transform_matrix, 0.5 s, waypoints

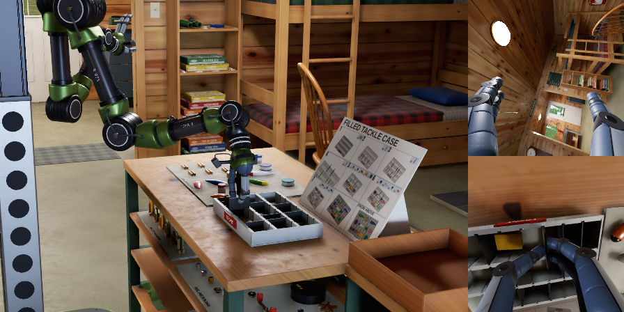R 457 -537 72, 0 11 -99, 0 99 11, 0, tips 0 -7 144, 12 7 146, -12 7 146. L 410 587 433, 64 71 29, 19 22 -96, 126, tips 0 75 145, 12 -74 147, -12 -74 147. Base. Camera -250 -2331 718, 35 90 -26, 93 -36 1
right matrix: -1.000 -0.002 0.003 0.457 -0.002 0.994 0.113 -0.537 -0.003 0.113 -0.994 0.072; gripper: 0.000; thumb: 0.000 -0.007 0.144; index: 0.012 0.007 0.146; middle: -0.012 0.007 0.146
left matrix: 0.742 0.194 0.641 0.410 -0.670 0.219 0.710 0.587 -0.002 -0.956 0.293 0.433; gripper: 0.126; thumb: 0.000 0.075 0.145; index: 0.012 -0.074 0.147; middle: -0.012 -0.074 0.147
base: 0.000 0.000 0.000

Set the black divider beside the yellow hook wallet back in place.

right matrix: -1.000 -0.002 0.003 0.457 -0.002 0.994 0.112 -0.537 -0.003 0.112 -0.994 0.059; thumb: 0.000 0.010 0.135; index: 0.012 -0.008 0.139; middle: -0.012 -0.008 0.139
left matrix: 0.743 0.194 0.641 0.410 -0.670 0.218 0.710 0.586 -0.002 -0.957 0.291 0.433
